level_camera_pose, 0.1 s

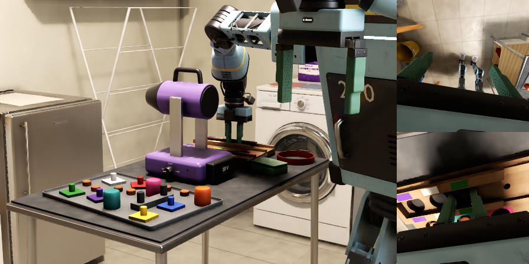R 121 446 2033, 0 100 0, 86 0 -50, 28. L 162 124 839, 0 100 0, -61 0 79, 110. Base. Camera 483, 0 20 98, 100 0 0
R530612758500600500586500450028 L540531460500600500439500579110 B500500500

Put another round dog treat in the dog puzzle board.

R530607758
